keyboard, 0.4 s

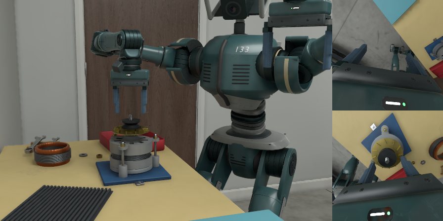R -108 181 1092, 0 100 0, -100 0 9, 71. L 266 25 749, 0 100 0, -78 0 62, 110. Base. Camera 381, 0 17 99, 100 -1 0

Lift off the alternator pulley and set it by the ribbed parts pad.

R> f19
